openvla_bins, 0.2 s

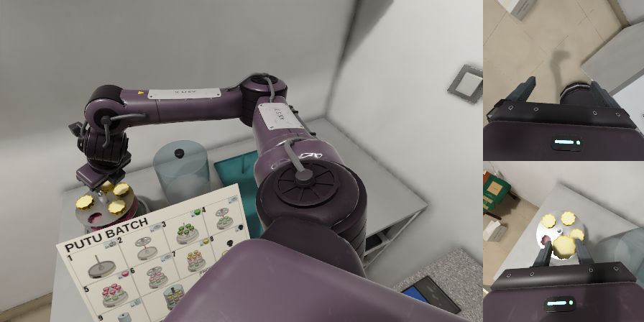R -362 53 630, -46 42 78, 49 -61 62, 45. L -567 556 379, -10 68 73, 40 -64 65, 110. Base. Head -66 45. Camera 748, 0 -71 -70

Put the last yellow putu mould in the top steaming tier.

101 154 128 128 126 124 91 128 128 128 128 128 128 255 128 128 128 128 128
